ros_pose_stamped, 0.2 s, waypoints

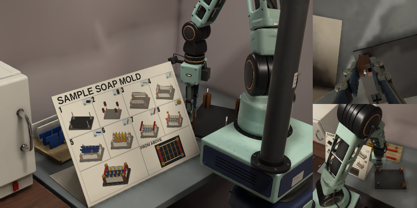R 368 -118 77, -1 1 -100, 38 -93 -1, 23. Base. Camera -543 996 796, 62 -65 -43, -71 -70 3
pose: {position: {x: 0.3679, y: -0.1179, z: 0.0772}, orientation: {x: -0.981, y: -0.192, z: 0.002, w: 0.004}}
gripper: {position: 0.0233}
base: {forward: 0.0000, left: 0.0000, turn_left: 0.000}

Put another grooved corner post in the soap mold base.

pose: {position: {x: 0.3679, y: -0.1179, z: 0.0732}, orientation: {x: -0.981, y: -0.192, z: 0.004, w: -0.001}}
gripper: {position: 0.0125}
base: {forward: -0.0008, left: 0.0008, turn_left: 0.000}
